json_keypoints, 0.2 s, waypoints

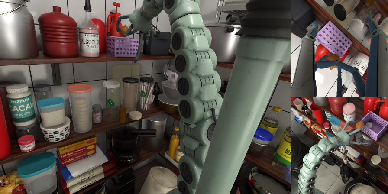R 603 -85 1895, 85 -11 -51, 22 96 15, 122, tips 0 -112 189, 116 -38 181, -23 -31 116, -30 41 192, -49 -16 192. Camera -98 357 1927, 70 -60 -38, -62 -78 9
{"arm": {"points": [500.7, -71.3, 1956.4, 587.3, -153.4, 1884.3, 618.5, -16.4, 1905.6], "thumb": [0.0, -111.8, 188.7], "index": [116.4, -37.8, 181.1], "middle": [-22.9, -31.5, 115.9], "ring": [-30.1, 41.4, 191.8], "little": [-49.0, -15.9, 192.2]}}

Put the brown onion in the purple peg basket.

{"arm": {"points": [505.3, -72.7, 1957.2, 595.2, -147.3, 1887.9, 622.0, -24.5, 1907.2], "thumb": [0.0, -111.1, 188.8], "index": [116.6, -38.0, 180.9], "middle": [-22.5, -31.4, 116.5], "ring": [-25.1, 34.8, 191.0], "little": [-41.4, -12.7, 191.2]}}
